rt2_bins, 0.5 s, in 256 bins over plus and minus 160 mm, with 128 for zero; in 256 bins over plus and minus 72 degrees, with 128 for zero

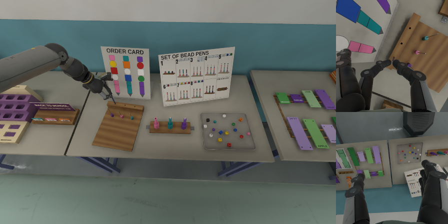R 393 -500 536, 0 0 -100, 0 100 0, 126, tips 0 -75 145, 23 74 147, 0 74 147, -23 74 147. L 611 338 126, 17 -28 -94, -95 -29 -8, 2, tips 0 10 145, 23 -92 137, 0 -9 146, -23 -93 137. Base. Head 2 59. Camera 123 3 763, 52 2 -86, 4 -100 0

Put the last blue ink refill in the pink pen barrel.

0 128 128 128 128 128 128 0 128 128 128 128 128 128 128 128 128 128 128 128 93 50 168 126 128 121 255 128 128 128 128 129 129 128 128 128 128 129 128 128 128 128 128 128
